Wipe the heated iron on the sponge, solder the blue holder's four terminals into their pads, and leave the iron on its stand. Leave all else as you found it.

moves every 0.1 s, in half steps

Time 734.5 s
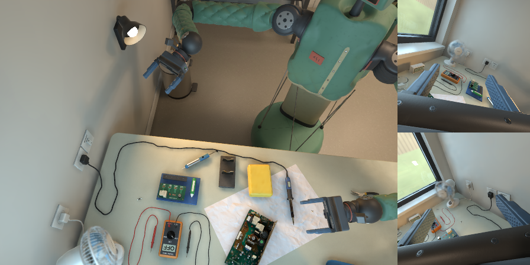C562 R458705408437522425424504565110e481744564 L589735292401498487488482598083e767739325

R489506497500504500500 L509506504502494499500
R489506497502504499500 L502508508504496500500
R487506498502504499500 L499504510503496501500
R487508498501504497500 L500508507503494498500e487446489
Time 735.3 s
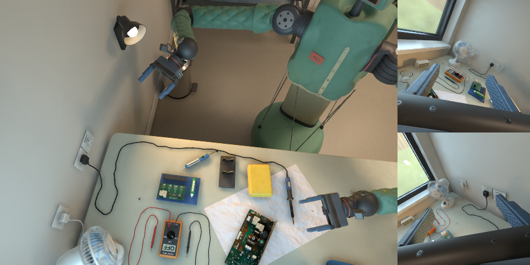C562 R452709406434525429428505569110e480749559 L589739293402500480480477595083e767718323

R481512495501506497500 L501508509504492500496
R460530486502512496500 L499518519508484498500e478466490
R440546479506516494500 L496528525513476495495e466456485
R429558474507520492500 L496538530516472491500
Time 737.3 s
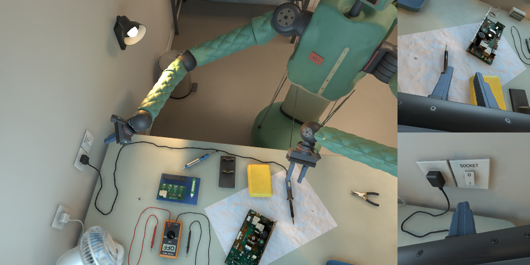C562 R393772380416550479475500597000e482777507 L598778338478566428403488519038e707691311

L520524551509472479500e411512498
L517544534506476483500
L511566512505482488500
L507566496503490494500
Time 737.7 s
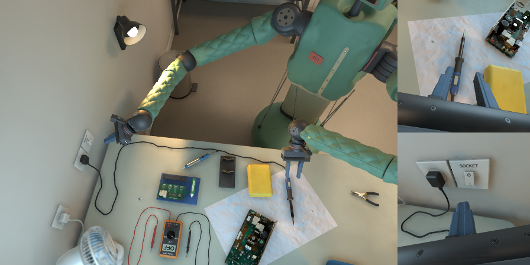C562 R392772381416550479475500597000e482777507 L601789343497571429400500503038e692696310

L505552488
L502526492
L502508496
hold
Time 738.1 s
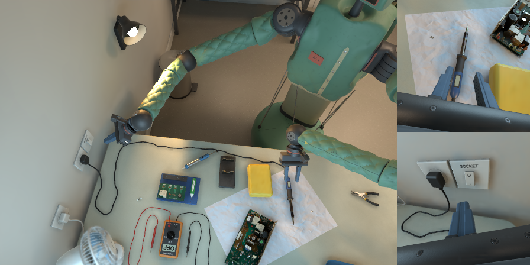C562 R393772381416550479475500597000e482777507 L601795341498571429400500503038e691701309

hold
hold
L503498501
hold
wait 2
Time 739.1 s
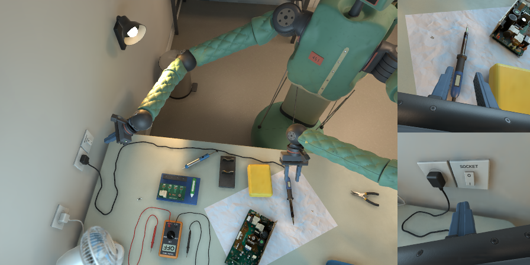C562 R393772381416550479475500597000e482777507 L601794342498571429400500503038e691700309

hold
R503496501 L502500499
R489502502 L505510493
R473510502 L506522483
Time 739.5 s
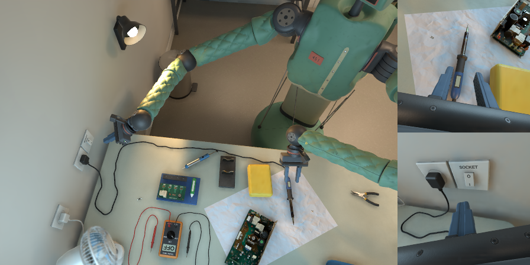C562 R391773381416550479475500597000e482777507 L602796340498571429400500503038e691701309

R453522502 L506540471
R439528503 L507552464500498500500e501526497
R442524503 L506552466e502530496
R456512504 L505542476e499530498
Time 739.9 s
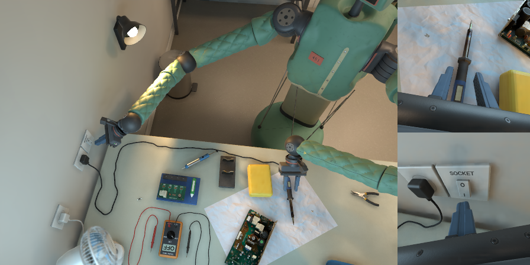C562 R378779381416550479475500597000e482776504 L602807333499571429400500502038e693706309

R470502504 L504532484e499524498
R481496504 L503520489e493512500
R490492503 L502512496e495510499
L502502499500500500462
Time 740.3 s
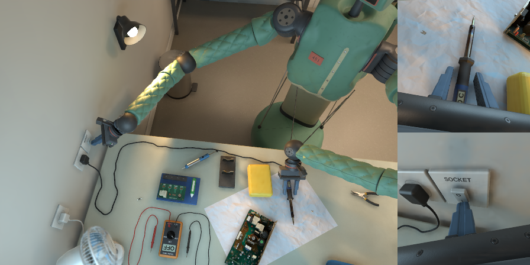C562 R375779382416551479475500597000e481776502 L603811331499571429400500502038e693709308

R509490499
R526488497
R545486495
R561488493
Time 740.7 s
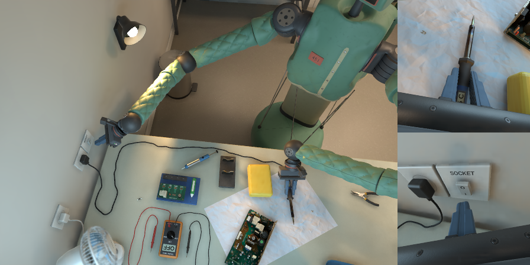C562 R381778381416550479475500597000e481776504 L603811331499571429400500502020e693709308

R554488494
R541490495
R521492497
R509496499
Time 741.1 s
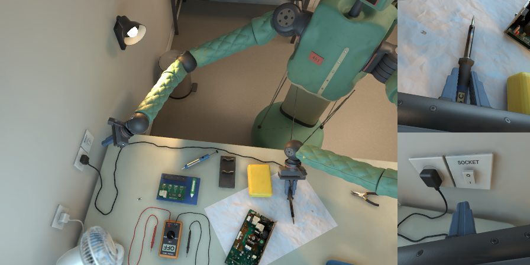C562 R388777380416550479475500597000e482778505 L603811331499571429400500502020e693709308

hold
hold
R505492497497496506510 L503478501
R511490491494490513513 L503456501
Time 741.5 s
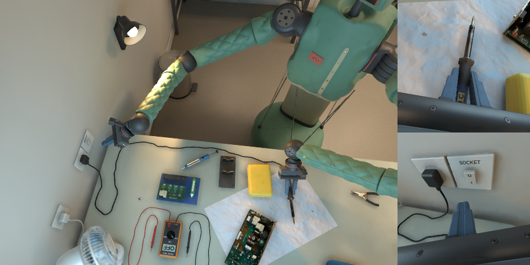C562 R389777379415547476473500596000e482778506 L603809331499571429400501502020e693708308

R515486487491486521500 L503436501
R518484483490482527514 L501424502
R523484480489478529500e513524518 L500420504
R526484478488476528500 L497422506502502499500
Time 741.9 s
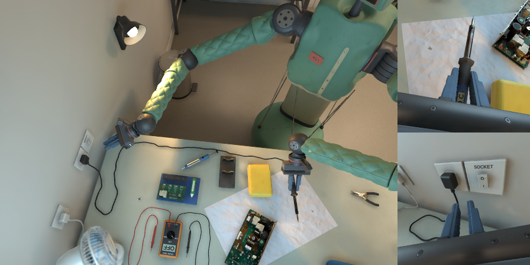C562 R393774375412528461460501592014e483781512 L602793332499571429400500502020e698700309

R527484475488476528500 L489428525508508498500
R529482474487474526500 L478440545515514498500e495464507
R532484475487472521500 L468458565519518496500e473474506
R534484476486470520500 L460474579523522496500e464488505
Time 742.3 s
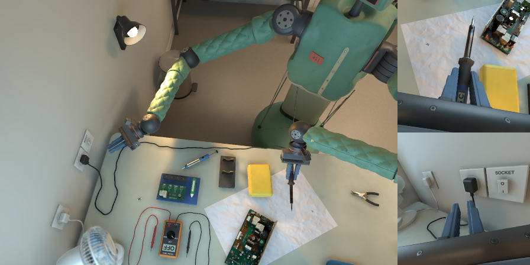C562 R399771369419509443442501582014e485784518 L597782343493579438401502513020e697691311

R535484473486470520500 L458484584525522495500
R539486471485470518500 L460488583527522494500
R541484472486468515500 L460488583527524494500
R542486473486466512500 L458488584526524497500
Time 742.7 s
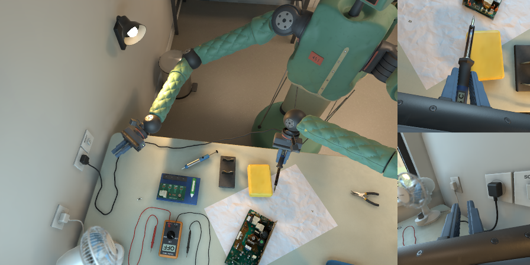C562 R407769363434493425425500566014e488789521 L587780361488589456405503531020e689690311

R543484475487464510500 L462486582525522495500
R545488474491464508500 L465490576523520496500e458510503
R547490473492464507500 L477506552517514497500e467514503
R546490476493464504500 L491520524509508499500
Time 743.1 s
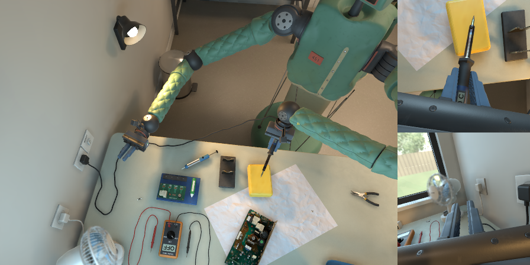C562 R415768358454485413412500547014e490792521 L581779374487594470409501542020e680691312

R549492477497462502500 L500516507
R549490477498462501500
R550494478503462501500
R549498481504462500500
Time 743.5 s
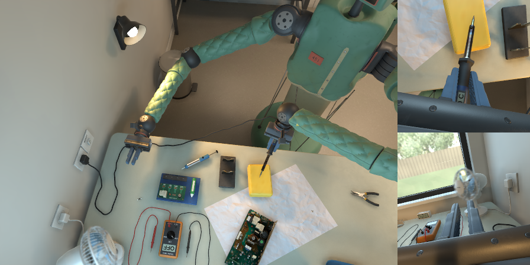C562 R426767352484484403401500517014e487787521 L580782375486595472410500543020e680693312

R547498485507464500500
R548502484509464499500
R548500486512464500500
R546504487515464503500
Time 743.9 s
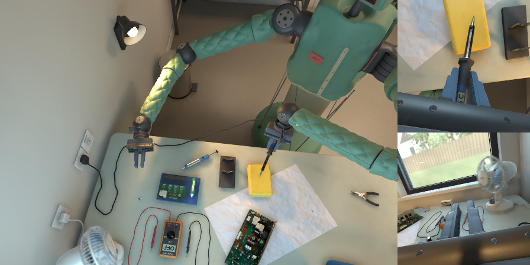C562 R436769348510491401401500490014e482777520 L580782375486595471410500543020e680693312

R543504491516466504500e475446468
R546504492516466504500
R544506493519466505500
R543508494520466507500
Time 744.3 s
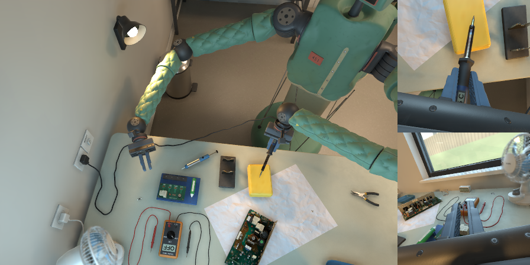C562 R445771346535505406406500465014e477766515 L580782375486595471410500543020e680693312

R542508497518468508500
R542510497519470510500
R540510498519470512500
R540508498519470512500
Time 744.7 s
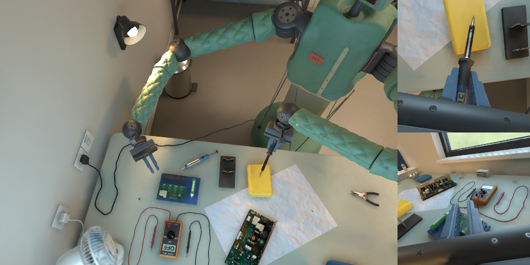C562 R454774346555520419417499444014e474759508 L580782375486595471410500543020e680693312

R539510500520470514500
R538510501519470517500
R536512502517470518500
R536514502517472518500
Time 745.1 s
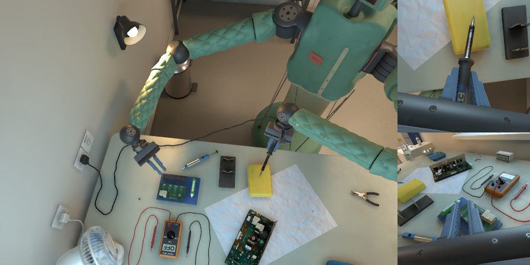C562 R461778346567538436431499427014e473753499 L580782375486595471410500543020e680693312

R534514503517472518500
R535512505516472521500
R533512504515472522500e505472444
R533512504513472523500e506476441
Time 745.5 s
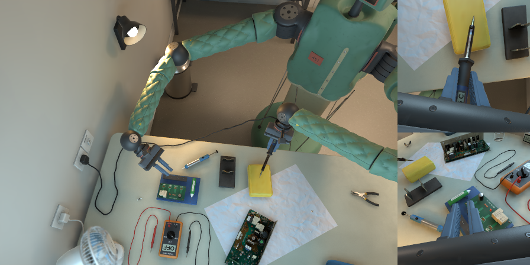C562 R468781346572554456448500414014e473747491 L580782375486595471410500543020e680693312

R533512504513472523500e507480440
R531514505512472525500
R530512504510472525500
R529514506510472525500
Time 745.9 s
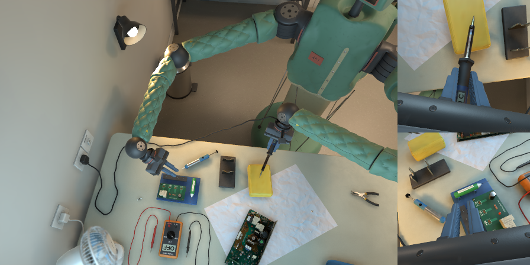C562 R474785347568569476467499405014e474742483 L580782375486595471410500543020e680693312

R527512507508472526500
R528518505507474524500
R527540503505478520500
R523562500504486514500
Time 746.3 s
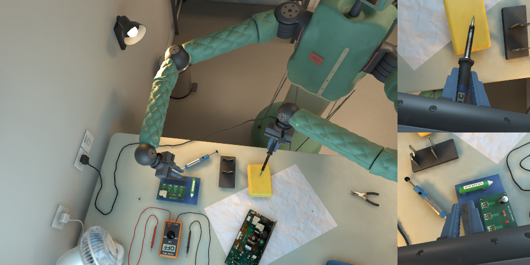C562 R479792348559581491485500401014e475740478 L581782375486595471410500543020e679693312

R519562501502492508500
R512548500
R504522500
hold
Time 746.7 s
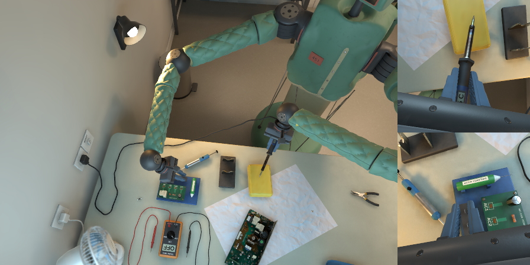C562 R481802348557582493487500401014e476744476 L580782375486595471410500543020e679693312

hold
hold
R503496501
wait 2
R504506502
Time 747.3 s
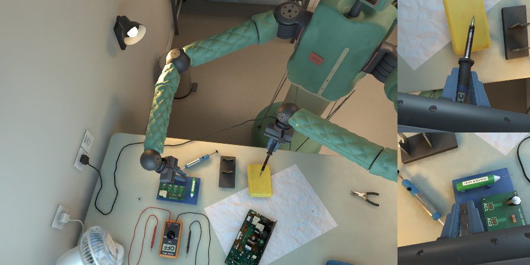C562 R481802348557582492487500401014e476744476 L580782375486595471410500543020e679693312

R504516502
R504520502500502500500
R504516502
R502508503
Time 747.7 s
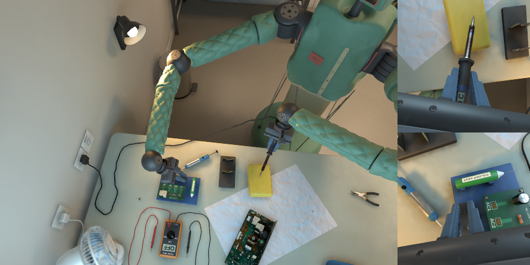C562 R481806348557582492486500401014e476746477 L580782375486595471410500543020e679693312

hold
R503496501
R503496501500500500486
hold
hold
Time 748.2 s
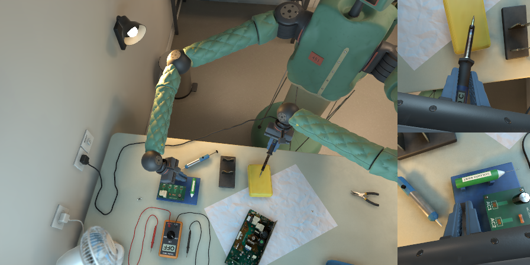C562 R481807348557582492486500401000e476746477 L580782375486595471410500543020e679693312

hold
hold
hold
hold
hold
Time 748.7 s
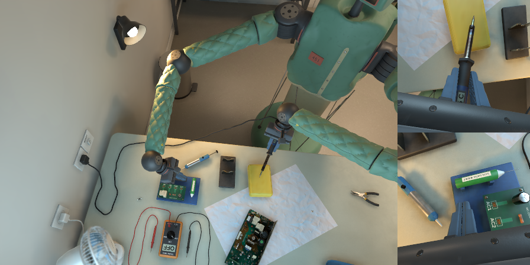C562 R481807348557582492486500401000e476746477 L580782375486595471410500543020e679693312

R503484501
R503472498
R500470484
R497476467
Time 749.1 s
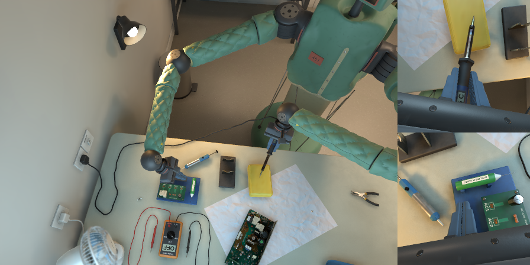C562 R481803347557582492486500401000e476745475 L580782375486595471410500543020e679693312

R497484451e524494429
R497494446
R498502460
R500508479499500503500
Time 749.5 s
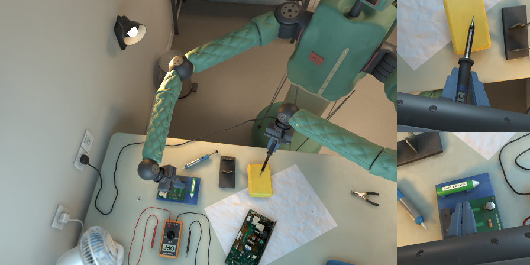C562 R480802337557581492486500401000e480743464 L580782375486595472410500543020e679693312

hold
hold
R503496501
hold
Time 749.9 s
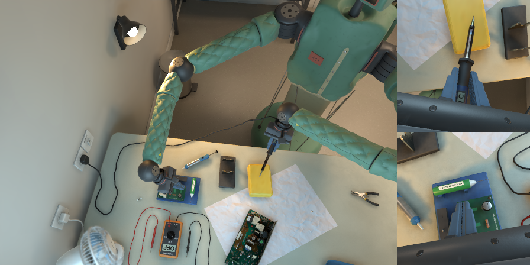C562 R480803336557582492486500401000e480743463 L580782375486595471410500543020e679693312

hold
hold
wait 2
R501496502
hold
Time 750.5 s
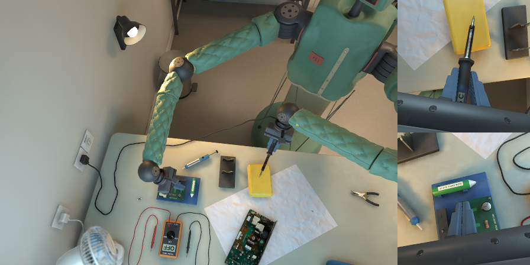C562 R480803336557582492486500401000e480744463 L580782375486595471410500543020e679693312

hold
hold
R503500501
R503502501
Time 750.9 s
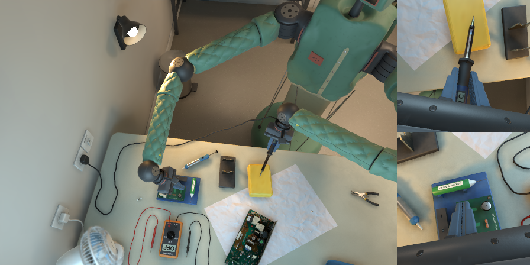C562 R479803336557582492486500401000e480744463 L580782375486595471410500543020e679693312

R503504501
R503504501
hold
hold
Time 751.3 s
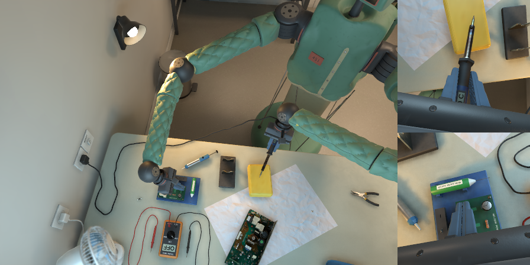C562 R479804336557582492486500401000e480744463 L580782375486595471410500543020e679693312

hold
R503498501500500500514
R503496501
hold
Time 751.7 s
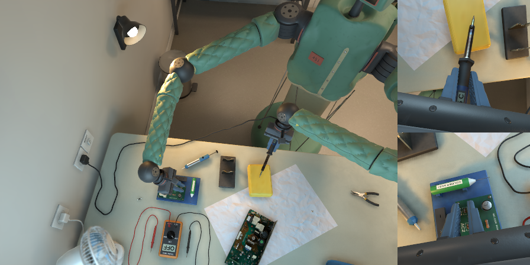C562 R479805336557582492486500401014e480744463 L580782375486595471410500543020e679693312

R504492502
R500480507
R496468516
R484476541
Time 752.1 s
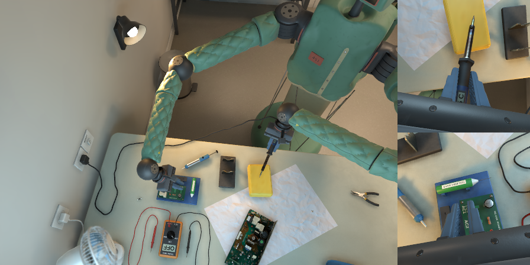C562 R478801338557582492486500401014e479743465 L580782375486595471410500543020e679693312

R476494562
R478508561
R491514540
R499510519
